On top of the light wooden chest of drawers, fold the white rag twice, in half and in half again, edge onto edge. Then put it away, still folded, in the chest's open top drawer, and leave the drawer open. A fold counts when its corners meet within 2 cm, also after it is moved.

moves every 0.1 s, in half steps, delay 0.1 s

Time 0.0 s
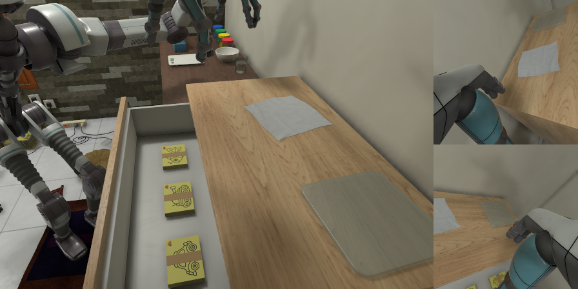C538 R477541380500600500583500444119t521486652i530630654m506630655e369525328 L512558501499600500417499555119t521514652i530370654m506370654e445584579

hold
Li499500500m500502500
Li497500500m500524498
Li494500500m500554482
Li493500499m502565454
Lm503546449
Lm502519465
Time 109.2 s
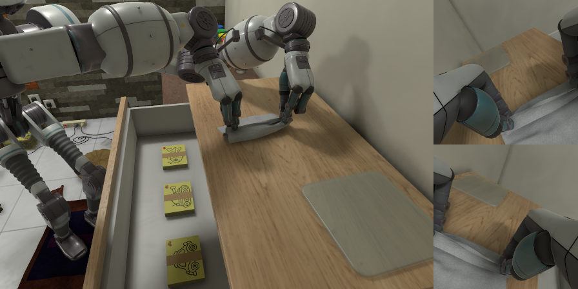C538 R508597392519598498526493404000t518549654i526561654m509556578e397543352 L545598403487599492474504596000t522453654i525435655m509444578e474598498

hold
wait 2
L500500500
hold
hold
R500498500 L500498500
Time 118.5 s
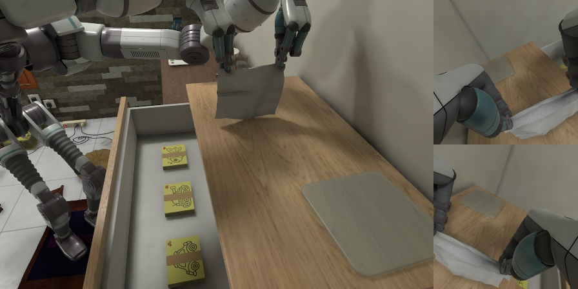C538 R503564410518598502526497404000t518549654i526561654m509556578e397527365 L540566420486599496474500596000t520452654i525435655m509444578e476581504

hold
hold
hold
hold
hold
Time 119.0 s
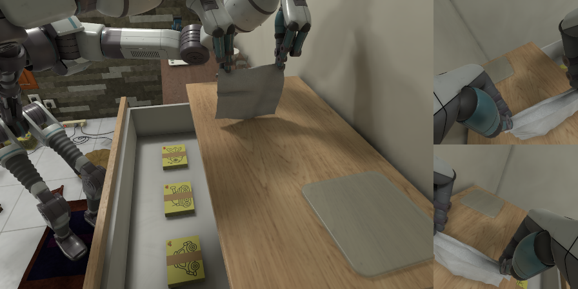C538 R503564410518598502526497404000t518549654i526561654m509556578e397527365 L540566420486599496474500596000t520452654i525435655m509444578e476581504

hold
hold
R501500498 L501500498
R502504492 L502502492
R504508481 L504502481
R508514467 L508506467
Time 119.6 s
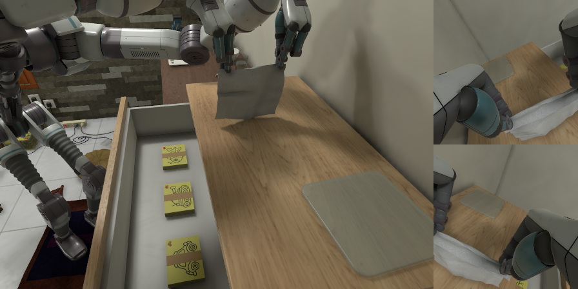C538 R503564409518598501526497404000t518549654i526561654m509556578e397527364 L540566420486599496474501596000t520452654i525435655m509444578e476581503

R512518456 L509508457
R514522450 L514512450
R515526448e492514474 L513516447
R513530447503500499500e491514472 L513524447503500499500
R514530445504500500500 L514530445
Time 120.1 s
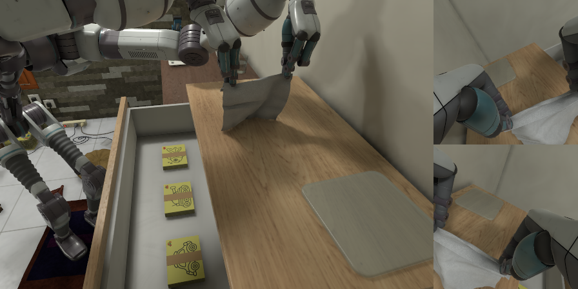C538 R506570397517598502527497404000t518549654i526561654m509556578e395531357 L544569407485599496474500597000t520452653i525435655m509444578e476578491

R514530445504500500500 L514530445503500499500
R514534445503500502500t511538482 L514534445504498500500
R514534445503500502500 L514532445504498500500
R515532448504500500500 L513532447504500500500
R512532449t507500501i499506502m500499504e493520477 L512532449
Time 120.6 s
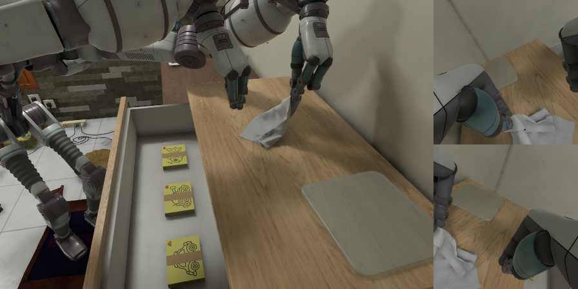C538 R510579382516599506527501404000t514552653i526559653m509556578e394538350 L548578393484599500473496596000t520452653i525435655m509444578e474575477

R511532451503500499500m500498508e493516480 L512532449503500499500
R513534452504500500500t507500500m500499510e493520480 L513532452504500500500
R514532453504500500500m499500508 L513532452504500500500
R509528457504500500500t504503499i500499500m499500505 L509530457505500499500
R507524469504500500500t503506498i501495498m500500499 L508524467
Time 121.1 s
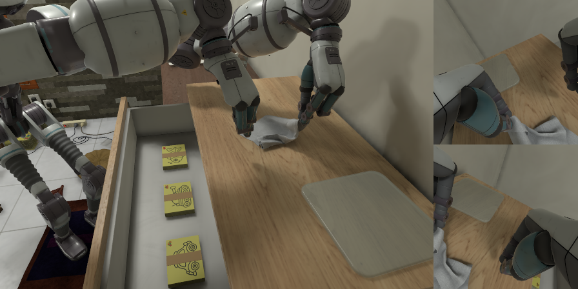C538 R514588369515598509526505404000t518550653i525565655m508554590e393544345 L551587380483598504474492596000t520452653i525435655m509444578e470568462

R503512488504500500500t503503499i501498499m500500497 L503514490503500499500
R498502511504500500500t503501500i500502501m500500499 L499506513504500500500
R495494527m500500502 L496498530
R493490531502500501500t502502499m500500504 L493494535503500499500
R494490526502500501500 L492494530
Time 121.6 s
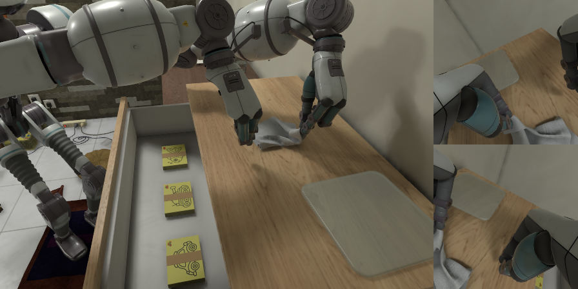C538 R514590370514598513527509404000t519548654i526564655m508554590e393545345 L551589381483598507474488596000t520452653i525435655m509444578e471570464

R495494516t502503499i500501500 L493498519503500502500
R499498506502500501500t502504499i500499500
Rm500500499
R500500500
Rt502505499i501498499m500500497
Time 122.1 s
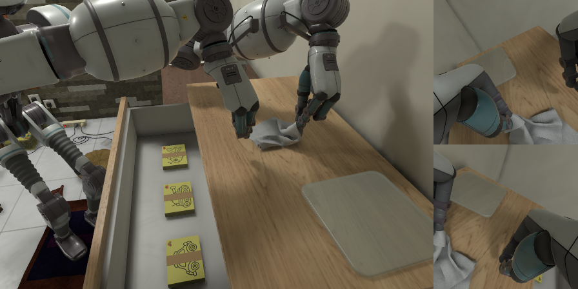C538 R513589373514598514526510404000t519549653i526565655m508554591e393545345 L550589384482598509474487596000t520452653i525435655m509444578e472571466

Rm500500496
Ri500498499 L500498500
R498498499501500498500t502501499i500499500 L500496500
R495496501500500496500t501492500i498508501m500500502 L499488502
R490494506501500491500t501480501i498523502m500500504 L498476503497500501500
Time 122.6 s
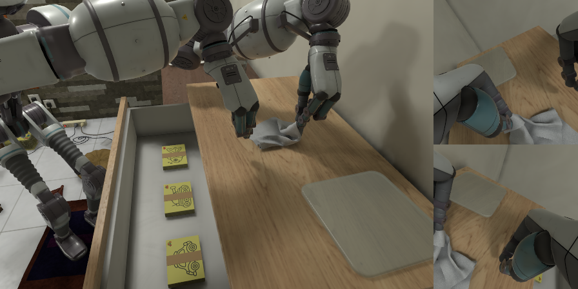C538 R513588373515598515526510404000t519550653i526566656m508554587e392545344 L550588384482598509474487596000t520452653i525435655m509444578e471570466

R483488506501502487500t501477500i496527500m500500505e479488476 L497460505
R477482507502502485500t501484500i498515499 L499448506497498501500
R473480507503500483500i499504498 L497438505495498501500
R474482508502500480500t500498500 L496434507495500501500
R479484511502502480500 L496438507496500500500
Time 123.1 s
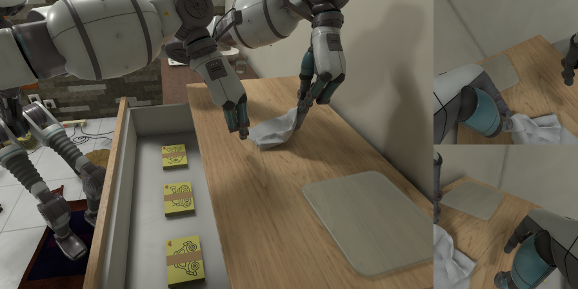C538 R508584375528595516527508404025t521527653i523589655m508554593e385543335 L549575386481598505473490596000t520452653i525435655m509444578e471562465

R487486513502502480500i499500500 L498438508495500501500
R495488513501500479500t500501500i499499500 L498438511495500501500
R498490515501500479500 L494436510495500501500
R501490514502502478500 L494436510493500500500
R502490515501502479500e490502489 L494438510493500500500
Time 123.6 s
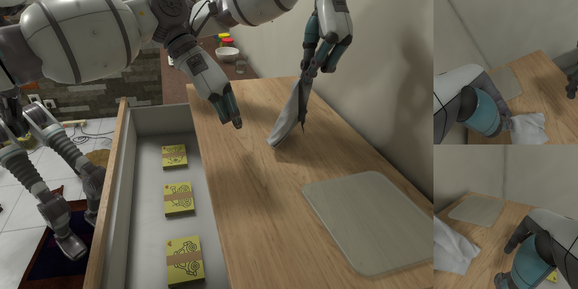C538 R506580378545588516527504404024t521527653i522589655m508554593e381544331 L548560388480598500474494596000t520452653i525435655m509444578e469552464

R502492515500500481500e490502489 L496446511495500501500
R503492511500500484500e492500493 L497454510496500500500
R500496507502500489500 L497468505496500500500
R501498503501500494500 L499482502
hold
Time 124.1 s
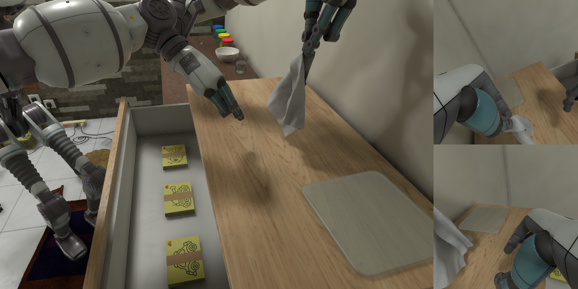C538 R507578381558580516526500404024t521527653i522589655m508554593e379545328 L547546390480598495474500596000t520452653i525435655m509444578e466543464

hold
hold
hold
R500500500
hold
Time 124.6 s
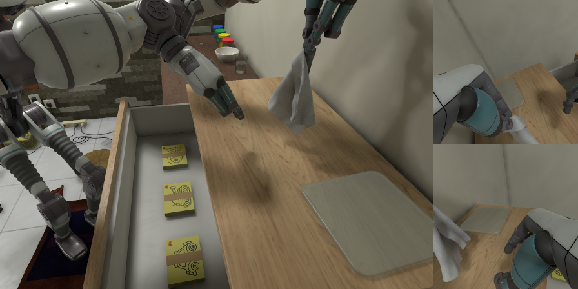C538 R507578381559579517527500404024t521527653i522589655m508554593e379545328 L547545390480598495474500596000t520452653i525435655m509444578e466542464

L500498500
hold
hold
hold
hold
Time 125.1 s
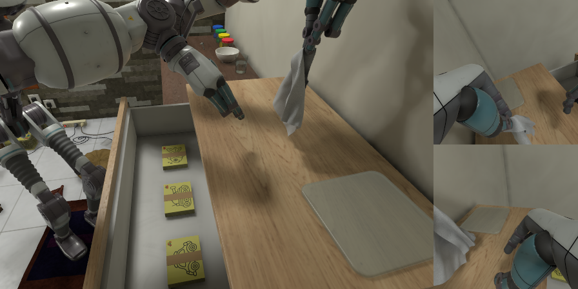C538 R507578381559579517527500404024t521527653i522589655m508554593e379545328 L547545390480598495474500596000t520452653i525435655m509444578e466541464

hold
hold
hold
hold
hold
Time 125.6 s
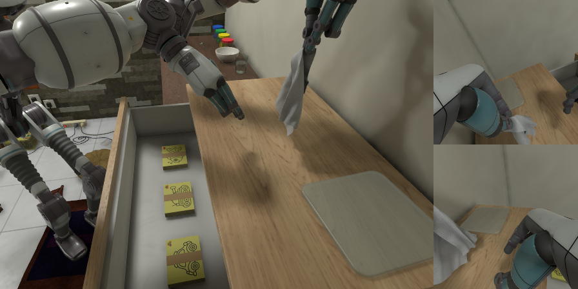C538 R507578381559579517527500404024t521527653i522589655m508554593e379545328 L547545390480598495474500596000t520452653i525435655m509444578e466541464

hold
hold
hold
hold
hold
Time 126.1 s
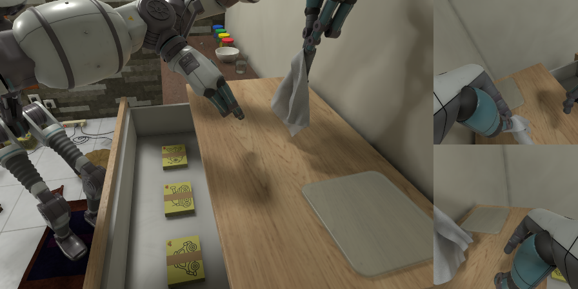C538 R507578381559579517527500404024t521527653i522589655m508554593e379545328 L547545390480598495474500596000t520452653i525435655m509444578e466541464

hold
hold
hold
hold
hold
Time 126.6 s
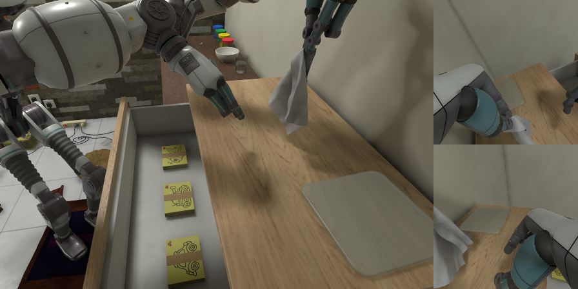C538 R507578381559579517527500404024t521527653i522589655m508554593e379545328 L547545390480598495474500596000t520452653i525435655m509444578e466541464

hold
hold
hold
hold
hold
